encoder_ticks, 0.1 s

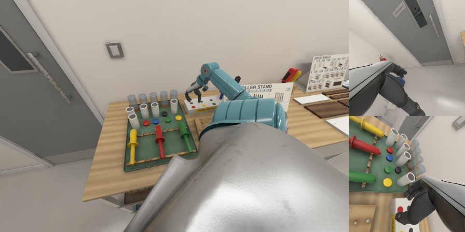R joints -24 55 48 93 65 -81 -29, 283 -636 155, -22 -12 -97, 97 5 -22, 46, tips 15 16 124, 21 77 126, 4 77 126. L joints 104 56 -50 98 78 -109 35, 458 334 529, 0 0 -100, -100 0 0, 96, tips 15 12 123, 21 -106 124, 4 -106 125. Torso joints 419. Base. Head -58 46. Camera 78 -69 618, 37 -59 -72, -85 -53 0
1770,2672,2596,3103,2787,1129,1717,46,15,16,124,21,77,126,4,77,126,3236,2684,1477,3160,2933,804,2445,96,15,12,123,21,-106,124,4,-106,125,419,0,0,2048,1387,2569

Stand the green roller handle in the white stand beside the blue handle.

1778,2654,2603,3094,2877,1096,1646,47,15,16,124,21,78,126,4,78,126,3236,2684,1477,3160,2933,804,2445,96,15,12,123,21,-106,124,4,-106,125,419,0,0,2048,1387,2569
